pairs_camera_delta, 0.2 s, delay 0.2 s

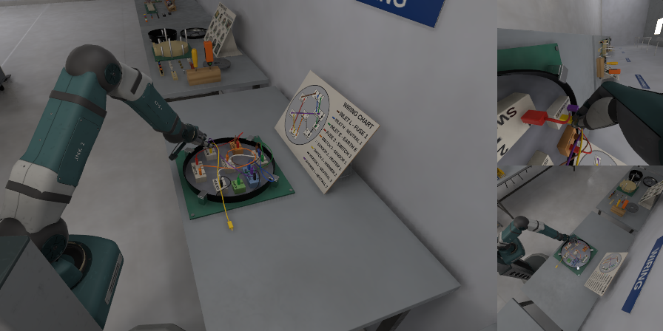R -154 -80 1154, 62 41 66, -35 -61 71, 0, tips 11 41 125, 17 49 125, 7 45 63. Base. Camera 766, 0 -76 -65

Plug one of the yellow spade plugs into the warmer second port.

position x=+0 y=-2 z=+0 rotation rx=-0.5 ry=-0.2 rz=+0.2 grip=+17 thumb thumb_x=+4 thumb_y=-18 thumb_z=-2 index index_x=-3 index_y=+22 index_z=-1 middle middle_x=+0 middle_y=-1 middle_z=+11 | base forward=+0 left=+0 turn_left=+0.0
